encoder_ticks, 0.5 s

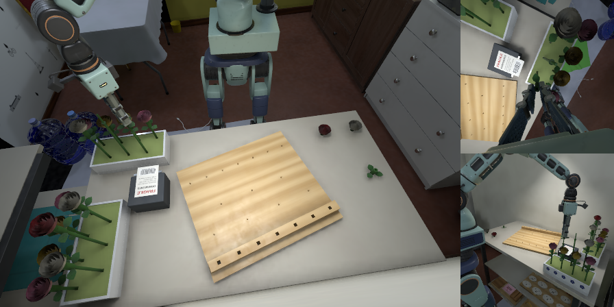R joints 23 40 -26 86 19 58 -9, 455 -360 1041, 0 0 -100, -71 -71 0, 13. Torso joints 451. Base. Camera 904 -18 1524, -53 -3 -85, 2 100 -5
2307,2506,1753,3031,2269,2705,1948,13,451,0,0,2048

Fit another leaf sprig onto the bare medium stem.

2314,2525,1761,3040,2277,2677,1941,12,451,0,0,2048
